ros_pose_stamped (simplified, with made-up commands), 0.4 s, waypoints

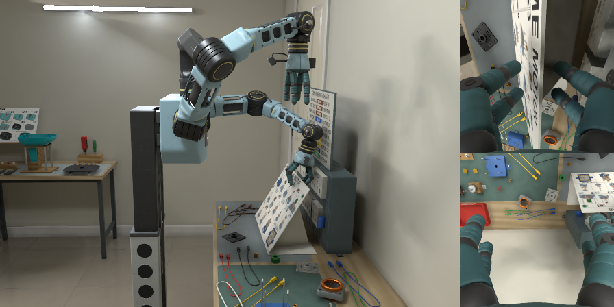R 402 -280 619, 0 0 -100, 0 100 0, 112, tips 19 -66 131, 19 66 131, -19 66 131, -19 -66 131. L 496 102 241, -26 -1 -97, 97 2 -26, 35, tips 19 26 131, 19 -25 131, -19 -25 131, -19 26 131. Base. Camera 148 -1539 713, 4 98 -21, 100 -4 1
right_pose: {position: {x: 0.4019, y: -0.2804, z: 0.6194}, orientation: {x: 0.000, y: -1.000, z: -0.001, w: 0.001}}
right_gripper: {position: 0.1117}
right_thumb: {thumb_x: 0.0186, thumb_y: -0.0658, thumb_z: 0.1312}
right_index: {index_x: 0.0186, index_y: 0.0657, index_z: 0.1312}
right_middle: {middle_x: -0.0186, middle_y: 0.0657, middle_z: 0.1312}
right_ring: {ring_x: -0.0186, ring_y: -0.0657, ring_z: 0.1312}
left_pose: {position: {x: 0.4957, y: 0.1020, z: 0.2405}, orientation: {x: -0.694, y: -0.709, z: 0.093, w: 0.091}}
left_gripper: {position: 0.0350}
left_thumb: {thumb_x: 0.0186, thumb_y: 0.0260, thumb_z: 0.1308}
left_index: {index_x: 0.0186, index_y: -0.0253, index_z: 0.1313}
left_middle: {middle_x: -0.0186, middle_y: -0.0252, middle_z: 0.1313}
left_ring: {ring_x: -0.0186, ring_y: 0.0259, ring_z: 0.1311}
base: {forward: 0.0000, left: 0.0000, turn_left: 0.000}

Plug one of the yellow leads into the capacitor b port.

right_pose: {position: {x: 0.4024, y: -0.2804, z: 0.6193}, orientation: {x: 0.000, y: -1.000, z: -0.001, w: 0.001}}
left_pose: {position: {x: 0.4958, y: 0.1020, z: 0.2404}, orientation: {x: -0.694, y: -0.708, z: 0.094, w: 0.091}}
left_gripper: {position: 0.0233}
left_thumb: {thumb_x: 0.0186, thumb_y: 0.0197, thumb_z: 0.1309}
left_index: {index_x: 0.0186, index_y: -0.0180, index_z: 0.1313}
left_middle: {middle_x: -0.0186, middle_y: -0.0175, middle_z: 0.1313}
left_ring: {ring_x: -0.0186, ring_y: 0.0192, ring_z: 0.1311}
base: {forward: -0.0001, left: 0.0000, turn_left: 0.000}
